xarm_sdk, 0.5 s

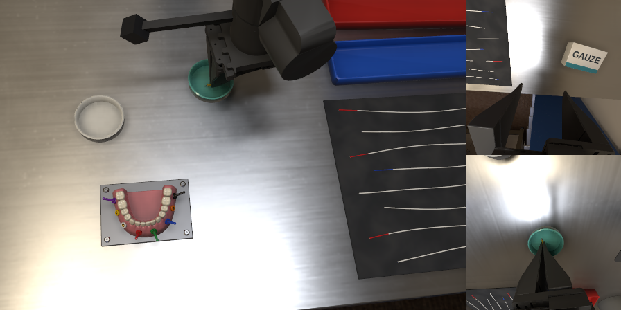R 251 -247 17, -2 5 -100, -97 -25 1, 1. L 399 296 114, -2 2 -100, 1 100 2, 75. Camera 566 -287 564, -36 10 -93, 1 99 11
right.set_servo_cartesian([251.3, -247.4, 17.2, 179.6, 3.0, -75.8])
right.set_gripper_position(15)
left.set_servo_cartesian([399.3, 296.2, 114.5, 178.8, -1.4, 179.5])
left.set_gripper_position(850)

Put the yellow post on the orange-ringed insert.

right.set_servo_cartesian([288.4, -248.6, 55.3, 180.5, 11.5, -82.4])
right.set_gripper_position(0)
left.set_servo_cartesian([399.4, 296.1, 114.5, 178.8, -1.4, 179.5])
